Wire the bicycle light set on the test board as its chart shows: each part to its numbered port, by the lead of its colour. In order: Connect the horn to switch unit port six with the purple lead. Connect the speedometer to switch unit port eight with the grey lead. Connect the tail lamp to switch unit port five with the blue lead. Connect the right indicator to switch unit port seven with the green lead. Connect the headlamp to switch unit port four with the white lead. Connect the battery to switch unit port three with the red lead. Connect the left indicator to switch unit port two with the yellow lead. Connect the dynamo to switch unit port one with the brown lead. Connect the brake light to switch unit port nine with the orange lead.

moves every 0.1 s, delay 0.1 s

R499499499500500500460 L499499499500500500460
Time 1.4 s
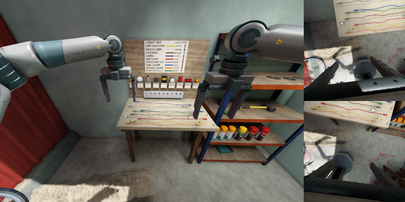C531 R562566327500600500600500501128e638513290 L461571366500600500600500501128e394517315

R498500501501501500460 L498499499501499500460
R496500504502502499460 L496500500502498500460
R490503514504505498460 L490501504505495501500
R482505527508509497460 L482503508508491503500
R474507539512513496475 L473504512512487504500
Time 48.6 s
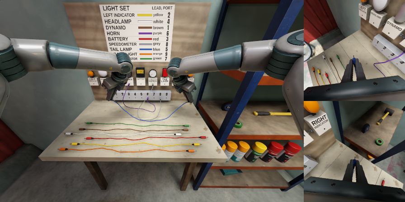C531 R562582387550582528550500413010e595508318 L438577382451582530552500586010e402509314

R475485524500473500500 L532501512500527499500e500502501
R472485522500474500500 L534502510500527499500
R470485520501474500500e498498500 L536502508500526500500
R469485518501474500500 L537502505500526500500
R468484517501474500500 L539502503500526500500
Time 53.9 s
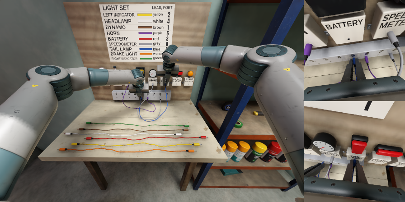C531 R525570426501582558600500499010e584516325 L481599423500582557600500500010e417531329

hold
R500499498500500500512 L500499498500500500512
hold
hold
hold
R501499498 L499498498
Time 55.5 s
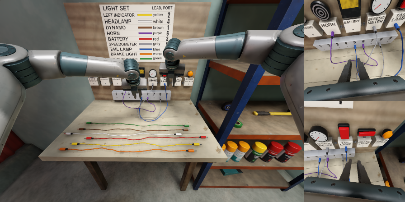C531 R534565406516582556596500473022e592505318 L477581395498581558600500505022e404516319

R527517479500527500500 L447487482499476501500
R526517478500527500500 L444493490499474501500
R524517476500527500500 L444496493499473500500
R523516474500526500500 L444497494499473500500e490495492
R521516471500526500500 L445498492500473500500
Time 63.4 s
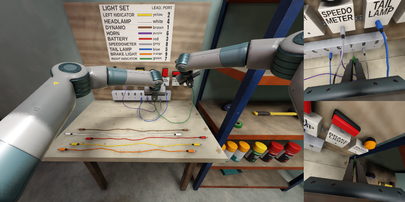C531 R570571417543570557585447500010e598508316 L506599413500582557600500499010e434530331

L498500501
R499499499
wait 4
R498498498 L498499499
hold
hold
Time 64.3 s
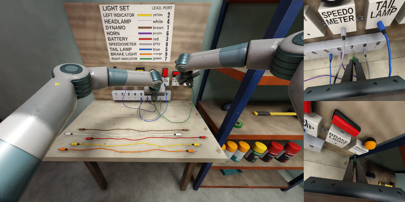C531 R570571417543570557585447500010e598508317 L505599415500582557600500499010e434530331

hold
R499499499
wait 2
R500499502 L499498502
R500499506 L499498506
R500499511 L500498510
R499499514 L500499512
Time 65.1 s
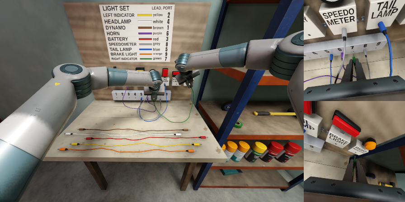C531 R570571418543570557585447500010e597508317 L505599416500582557600500499010e434530331

R499499515 L500499512
R499498514 L500499510
R500498510
L499498504
R499499504
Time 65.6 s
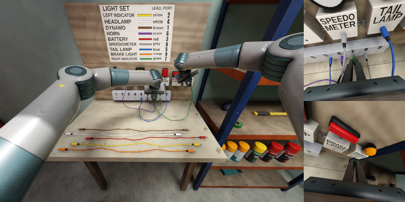C531 R570571423544570557585447500010e594510320 L505600420500582557600501499010e437532332

hold
hold
hold
hold
R499499504 L499498503
R499499507 L499498507
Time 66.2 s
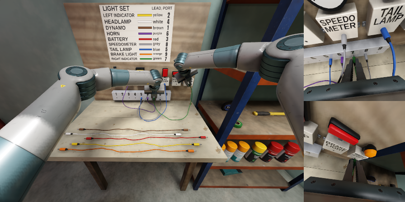C531 R570571424544570557585447500010e594511320 L505600420500582557600500499010e437532332

R499499510 L499498510
R499499511 L499498512
R500499511 L499499511
hold
hold
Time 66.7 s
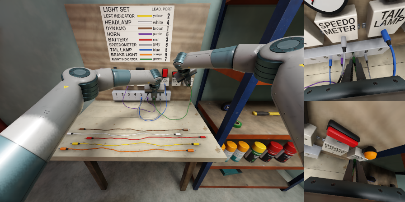C530 R570571427544571556585447500010e592512322 L506599422500583555600501499011e439534334

hold
hold
R499499503 L499499503
R499499500 L499499500
R499499498 L499499498
R499499497 L499499497
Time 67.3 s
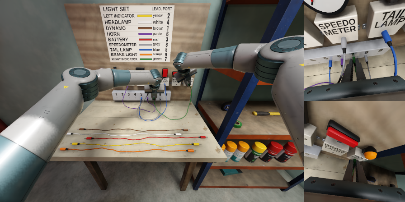C531 R570571426544570556585447500010e592512322 L505599423500583556600500499010e439534333

R499499497
hold
hold
hold
R499499498500500500512 L498498498500500500512
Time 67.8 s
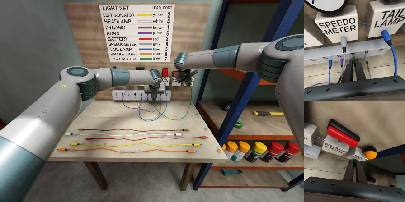C531 R570571425544569557585447499010e593511320 L506599422500582557600500499010e437533332

hold
hold
hold
R499497496 L500497496
R499493490 L500494490
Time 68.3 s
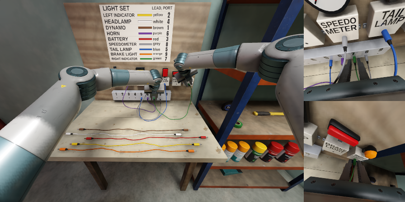C531 R570571425544569557585447500022e593511320 L505599422500582557600500499022e437533332

R499485476500501500500 L499485478
R499476458501503501500 L499475462
R498473444502508502500e514473478 L499466449
R498477438504514504500e509474479 L499461440
R497487442505519505500 L491460437499497500500e477462483
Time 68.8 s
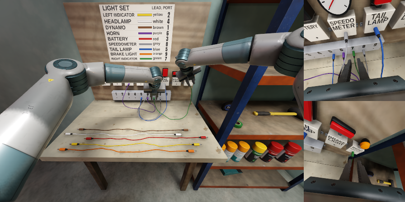C531 R570564412545569557585448495022e598505315 L505592410500582558600500499022e432526330

R496498452506522506500 L480463438499494500500e474462480
R495506460506524507500 L463470444499488500500
R494510465506524507500 L445479454499483500500
R492512465506525507500 L432489466499478500500
R490512465506525506500 L424498476499475500500
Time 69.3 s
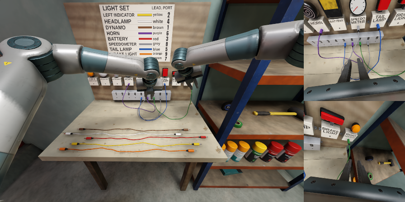C531 R568564395554569548584458466022e597499311 L494579389493581558599500512022e421512322

R489514463506525506500 L421504481499474500500
R488515463506524506500 L420507483499473500500e463498486
R487516462507524507500 L420507482499473501500
R485516461507524507500 L421507481499473501500
R483516460507525507500 L423507478499473501500
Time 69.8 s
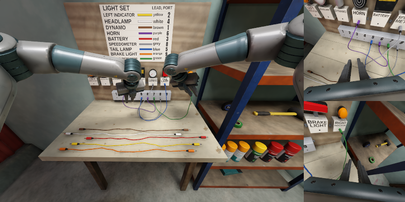C531 R564570381562571535571469436022e592499314 L464581381475582552589499545022e405509316

R482517460506525507500 L425508477499473500500
R480518461506525507500e482503508 L427508474500473500500
R479518461507525507500 L429507473500473500500
R477519461507524507500 L431507471500474501500e468504481
R475519460507524507500 L433507469500474501500
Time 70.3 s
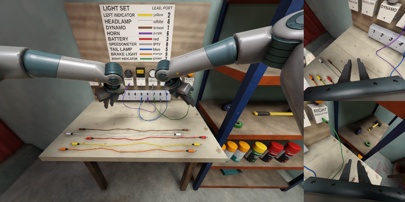C531 R556578366564574520548483414022e586500316 L434584372458582539567499574022e390511309

R474523461506524507500 L435507467499474501500
R472528462506525507500 L437507466499473501500
R470534463506525507500 L439509466499473501500
R469538464507524507500e478514513 L442513465500473501500
R472538468506521506500e480515512 L445518463500473500500
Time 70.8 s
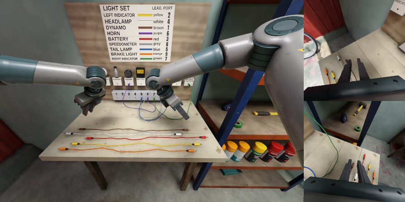C531 R545588351561579506518494402022e579503320 L409588360447582521537500593022e377514300

R478534475505517505500e484514511 L448523462500474500500
R486527483503511504500e490513509 L454526465500476500500
R493517491 L464526472500481501500
R497509496 L476522480500486501500
R500503498500501501500 L488515488
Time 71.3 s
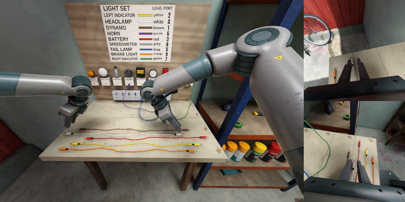C531 R538600344558582500500500400022e574507323 L391597347443582504506500600022e365521293

L495508494
R501500499
hold
hold
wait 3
R502499499 L503499499
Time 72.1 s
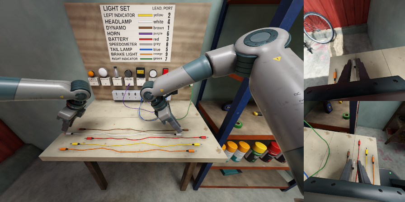C531 R538601343557582500499500400022e573508324 L388601345443582501501500600022e363524292

hold
R502500499
R502500499 L502498499
hold
hold
R500504500 L500504499
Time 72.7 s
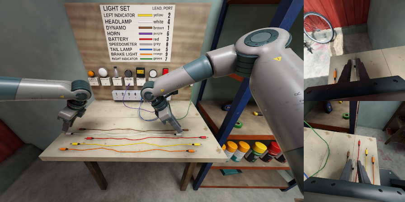C531 R539601343557582500499500400022e574508323 L389601345443582501501500600022e364524292

R499510500 L500511498e501503503
R498519500 L499519498500501500500
R497524501500499500492 L499523498
R498520500 L500521498
R499514500 L500517498
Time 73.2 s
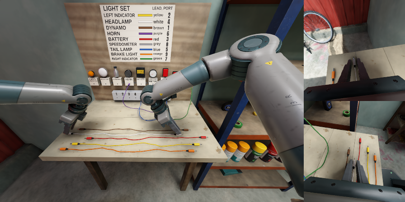C531 R538607344558582500500500400014e572511325 L388607345443582501502500600022e364525293

R500508500 L501510498
R500505499
R500504499
R500503499
hold
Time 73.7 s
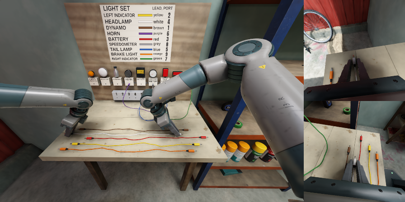C531 R537610344558582500500500400014e571514327 L388610344443582501502500600022e363528294

hold
R501500499500500500486 L501499499500500500477
hold
hold
hold
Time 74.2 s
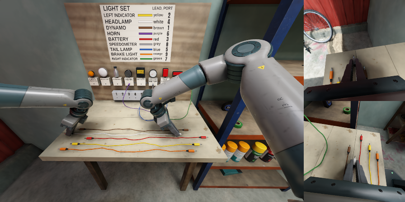C531 R537610344558582500500500400011e571514327 L388610344443582501502500600010e363528294

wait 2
R500493499 L502493499
R498484499 L503485500
R495467501500499500500 L506468501500501500500
R491451503500497500500e496474487 L508454505500503500500
R486443511500491500500e493471485 L508445515500509500500
R481444520500485500500e489474486 L506443526500515501500
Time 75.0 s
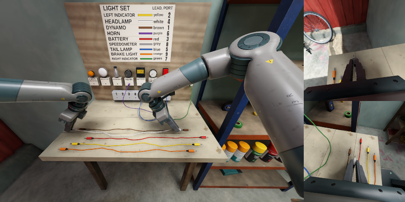C531 R535600345557582501502500400011e571510325 L390601345443582502504500600010e364524293

R479458528500480500500 L503454536500520501500
R478473533501476500500 L501466543500523501500e505487498
R477485534501475500500 L501477545500525500500e503492499
R474491534501474500500 L502481546501526500500
R472493533501474500500 L505483544501527500500
